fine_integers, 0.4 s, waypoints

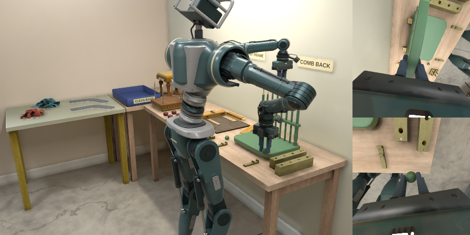R 234 -256 133, -1 -2 -100, 24 -97 2, 26. L 567 -1 373, 0 0 -100, -100 1 0, 19. Base. Camera -763 -1311 765, 43 85 -31, 89 -46 -3
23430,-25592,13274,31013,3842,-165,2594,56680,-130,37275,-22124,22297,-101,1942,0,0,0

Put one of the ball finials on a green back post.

23426,-25591,13281,31011,3841,-165,118,56642,-114,36619,-22133,22294,-93,7,-1,3,0
